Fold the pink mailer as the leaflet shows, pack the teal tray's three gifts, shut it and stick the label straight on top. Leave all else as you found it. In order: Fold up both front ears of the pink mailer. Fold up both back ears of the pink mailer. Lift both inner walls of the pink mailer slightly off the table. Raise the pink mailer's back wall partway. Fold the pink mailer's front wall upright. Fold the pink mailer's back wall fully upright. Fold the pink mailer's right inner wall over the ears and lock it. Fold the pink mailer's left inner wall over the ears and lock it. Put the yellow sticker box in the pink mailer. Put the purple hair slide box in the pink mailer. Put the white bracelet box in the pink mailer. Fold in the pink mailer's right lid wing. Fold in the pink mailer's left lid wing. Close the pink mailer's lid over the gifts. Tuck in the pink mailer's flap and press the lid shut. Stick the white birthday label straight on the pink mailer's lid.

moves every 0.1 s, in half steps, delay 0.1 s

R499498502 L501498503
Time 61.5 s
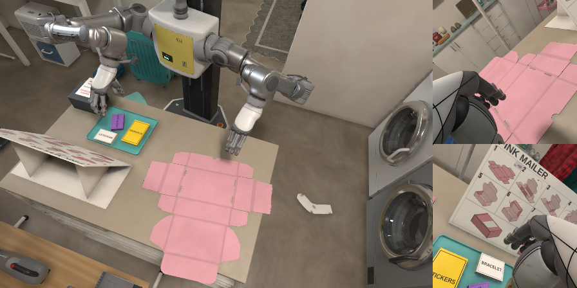C557 R409682414500600500452500412103t509490633i525612635m507613635r489613631e347648479 L530684380500600500548500587104t509510633i525388635m507387635r489387631e600684447

R499496502 L499494502
R500488504e501492498 L498488503e500488500
R500478504e501482498 L498478503e500480500
R500468504e501470498 L500468504e500470500
R499460502e501464498 L501460503e500462500
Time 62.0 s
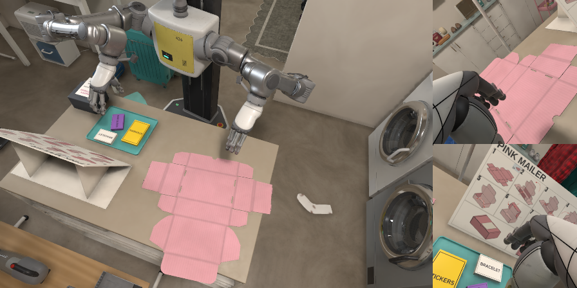C557 R409679414500600500452500412103t509490633i525612635m507613635r489613631e347646479 L530681380500600500548500587104t509510633i525388635m507387635r489387631e600682446

R499452502e501456498 L501450503e499454497
R500446504e503452499 L500444504e499448497
R500450504e503456499 L498448503e499450497
R498456503e501462498 L498456503e499458497
R499458502e501462498 L499458502e498458499
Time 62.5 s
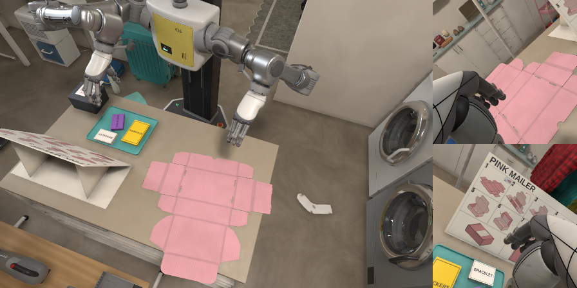C557 R409665414500600500452500412103t509490633i525612635m507613635r489613631e347632479 L530668380500600500548500587104t509510633i525388635m507387635r489387631e600668446

R499460502e501462498 L501458503e500458500
R501462503e501464498 L501460503e500460500
R500460504e501464498 L501460503e500462500
R498460503e501464498 L498460503e500460500
R498460503e501464498 L498460503e500460500
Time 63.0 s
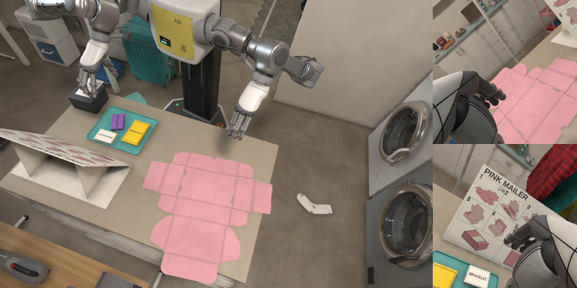C557 R409655414500600500452500412103t509490633i525612635m507613635r489613631e347622479 L530658380500600500548500587104t509510633i525388635m507387635r489387631e600658446

R499462502e501464498 L498460503e498460499
R501460503e501464498 L501458503e498462499
R501460503e501464498 L501458503e500460500
R500460504e501464498 L500460504e500460500
R498460503e501464498 L500460504e500460500
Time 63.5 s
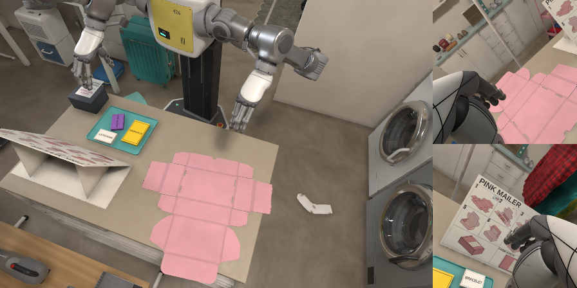C557 R409646414500600500452500412103t509490633i525612635m507613635r489613631e347614479 L530648379500600500548500587104t509510633i525388635m507387635r489387631e600649446

R498462503e501464498 L498460503e498462499
R498460503e501462498 L499458502e498460499
R500458504e501460498 L499458502e500458500
R501456503e501460498 L500458504e500458500
R501460503e502462497 L500458504e500460500
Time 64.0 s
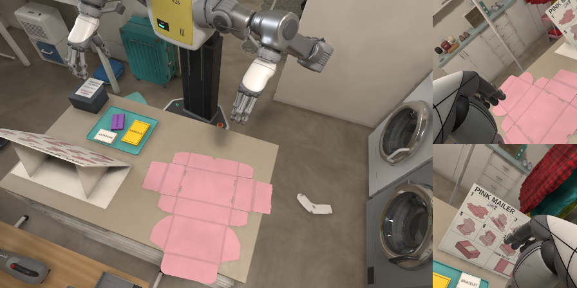C557 R409634414500600500452500412103t509490633i525612635m507613635r489613631e347601479 L530637379500600500548500587104t509510633i525388635m507387635r489387631e600637446

R500458504e501462498 L500456504e500456500
R498458503e501462498 L498458503e500458500
R498456503e501460498 L498456503e498458499
R498460503e501460498 L500458504e500458500
R500466504e499466497 L500464504e501462503
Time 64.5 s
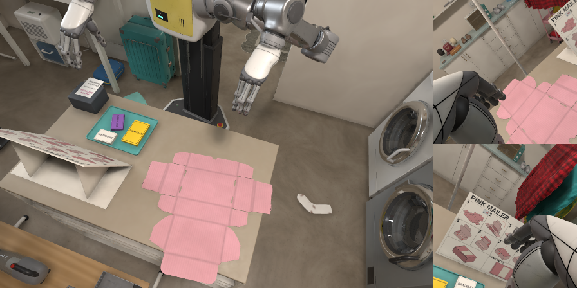C557 R409624414500600500452500412103t509490633i525612635m507613635r489613631e347592479 L530627379500600500548500587104t509510633i525388635m507387635r489387631e600628446

R500474504e500474496 L500474504e501472503
R501484503 L499484502
L499494502
hold
hold
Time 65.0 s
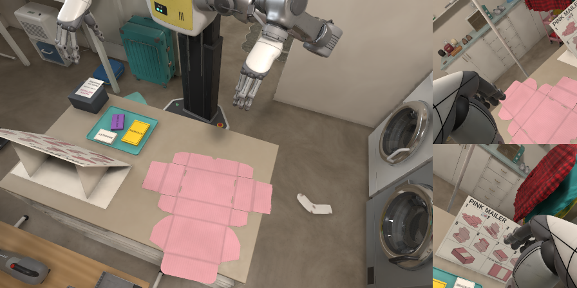C557 R409620414500600500452500412103t509490633i525612635m507613635r489613631e347587479 L530623379500600500548500587104t509510633i525388635m507387635r489387631e600623447

hold
hold
B499504501
B498511503
B497520505
